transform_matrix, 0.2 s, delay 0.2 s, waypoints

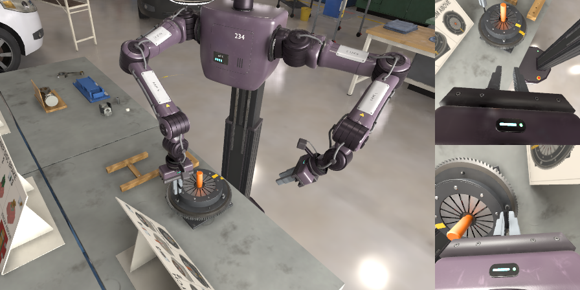R 482 -12 132, 0 0 -100, 85 -52 0, 6. L 359 327 252, 0 -67 -74, -100 0 0, 24. Base. Camera 1138 446 951, -72 -34 -61, -46 89 5
right matrix: 0.523 0.852 0.001 0.482 0.852 -0.523 -0.003 -0.012 -0.002 0.003 -1.000 0.132; gripper: 0.006
left matrix: -0.003 -1.000 -0.003 0.359 -0.739 0.004 -0.673 0.327 0.673 0.000 -0.739 0.252; gripper: 0.024
base: 0.000 0.000 0.000

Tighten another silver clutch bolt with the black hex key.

right matrix: 0.994 0.108 0.000 0.483 0.108 -0.994 -0.003 -0.013 -0.001 0.003 -1.000 0.131; gripper: 0.000
left matrix: -0.007 -1.000 0.001 0.360 -0.741 0.005 -0.672 0.327 0.672 -0.005 -0.741 0.251
